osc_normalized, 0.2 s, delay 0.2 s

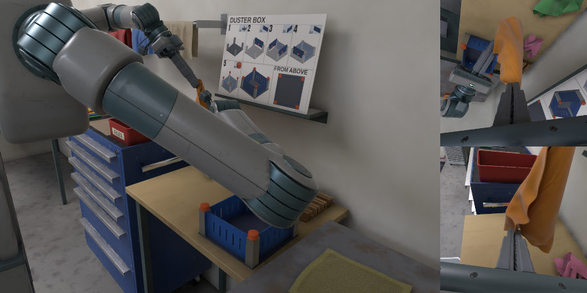R 475 4 1061, 16 79 -59, 98 -18 2, 2. L 502 63 1249, 39 -51 -77, 76 65 -5, 2. Base. Camera -32 -847 1428, 54 77 -36, 82 -57 1

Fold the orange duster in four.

[-0.041, -0.026, 0.063, -0.153, 0.005, 0.045, 0.94, -0.075, 0.070, -0.065, 0.051, 0.103, 0.162, 0.99, 0.000, 0.000, 0.000]
